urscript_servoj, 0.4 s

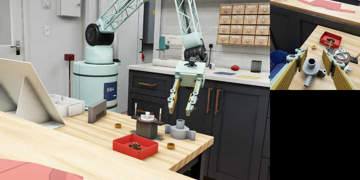R joints 10 53 108 -104 52 -22, 838 -407 932, 24 -82 -53, -96 -28 0, 50. Torso joints 153. Camera 1314 -1351 1196, -58 79 -19, 80 60 4
servoj([0.1778, 0.9182, 1.8905, -1.8074, 0.9016, -0.3863])
rq_move(183)
set_torso([0.153])

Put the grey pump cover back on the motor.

servoj([0.1759, 0.9383, 1.8831, -1.8233, 0.8931, -0.3749])
